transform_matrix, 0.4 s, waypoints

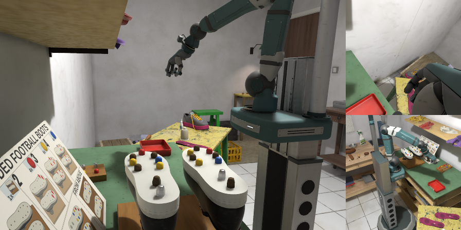R 355 -264 362, 22 18 -96, 37 -92 -9, 24, tips 16 19 107, 17 72 108, 6 44 74. Base. Camera 637 882 409, -24 -95 -19, -97 24 1
matrix: 0.903 0.369 0.218 0.355 0.334 -0.925 0.182 -0.264 0.269 -0.092 -0.959 0.362; gripper: 0.024; thumb: 0.016 0.019 0.107; index: 0.017 0.072 0.108; middle: 0.006 0.044 0.074
base: 0.000 0.000 0.000

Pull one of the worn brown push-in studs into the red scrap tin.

matrix: 0.879 0.379 0.290 0.420 0.285 -0.904 0.318 -0.187 0.383 -0.197 -0.903 0.366; gripper: 0.011; thumb: 0.017 0.029 0.104; index: 0.019 0.060 0.103; middle: 0.006 0.044 0.071
